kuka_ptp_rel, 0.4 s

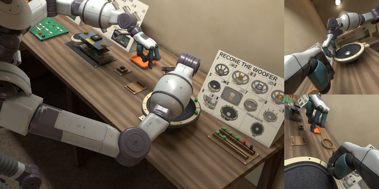R joints 96 26 -57 81 76 -68 -16, 860 9 136, 4 5 -100, 48 87 6, 1, tips 21 46 153, 34 67 154, 9 69 155. L joints 111 62 -86 102 112 -36 -26, 761 188 167, 11 -32 -94, -57 76 -32, 0, tips 29 -54 100, 26 -59 153, 8 -55 93. Torso joints 426. Base. Camera 215 -1285 1172, 26 75 -60, 95 -30 3

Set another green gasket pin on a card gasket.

R: PTP_REL {A1 0.11, A2 0.00, A3 0.07, A4 0.06, A5 0.03, A6 -0.14, A7 0.08}
R: GRIP(3.7)
R: SET_thumb({thumb_x -0.7, thumb_y -9.0, thumb_z 2.2})
R: SET_index({index_x 0.7, index_y 4.6, index_z 0.9})
R: SET_middle({middle_x 0.3, middle_y 5.8, middle_z 1.9})
